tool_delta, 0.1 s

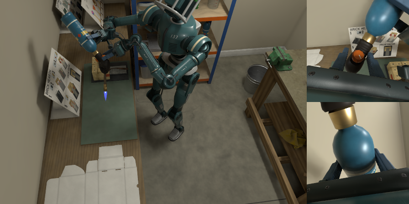R -368 978 1148, -59 -32 -74, 62 -76 -17, 72. L -258 1036 1089, -87 46 -17, -2 31 95, 46. Base. Camera 1478, 2 80 59, 100 -2 0

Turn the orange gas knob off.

R499503500500500500482 L500501498500501500495 B500500500
